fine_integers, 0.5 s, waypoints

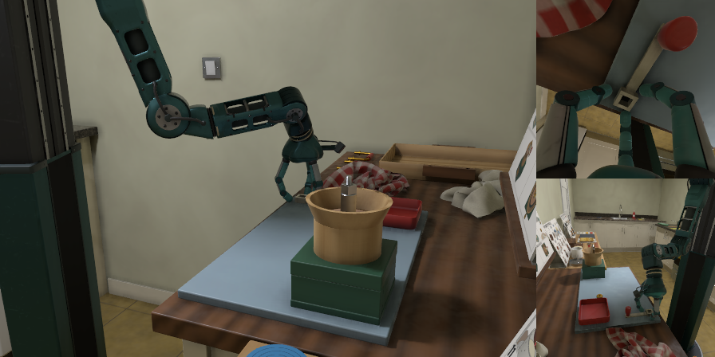R 465 132 31, 0 0 -100, -43 -90 0, 48, tips 0 -32 152, 28 16 152, -28 16 152. Base. Camera 411 -966 380, -3 96 -27, 100 2 -2
46491,13168,3098,30633,-6948,36,4753,0,-3182,15231,2799,1616,15212,-2776,1603,15202,0,0,0

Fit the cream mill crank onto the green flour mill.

46482,13170,2980,30633,-6953,18,3240,0,-2237,15233,2149,1272,15211,-2275,1287,15200,9,0,-5
